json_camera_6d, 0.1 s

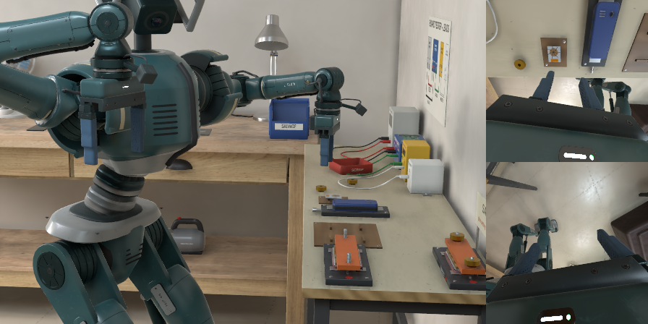R -210 -19 1327, -1 98 21, -50 18 -85, 110. L 218 -7 2112, -1 98 20, -29 19 -94, 49. Base. Camera 1362, 1 -98 -21
{"right": {"position": [-0.210, -0.019, 1.327], "rotation": [0.868, 0.113, -0.484, -0.497, 0.181, -0.849], "gripper": 0.110}, "left": {"position": [0.218, -0.007, 2.112], "rotation": [0.958, 0.066, -0.278, -0.286, 0.188, -0.940], "gripper": 0.049}, "base": [0.000, 0.000, 0.000]}

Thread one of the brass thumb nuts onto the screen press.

{"right": {"position": [-0.210, -0.018, 1.327], "rotation": [0.868, 0.113, -0.484, -0.497, 0.181, -0.849], "gripper": 0.110}, "left": {"position": [0.219, -0.020, 2.175], "rotation": [0.993, 0.034, -0.112, -0.116, 0.205, -0.972], "gripper": 0.049}, "base": [0.000, 0.000, 0.000]}
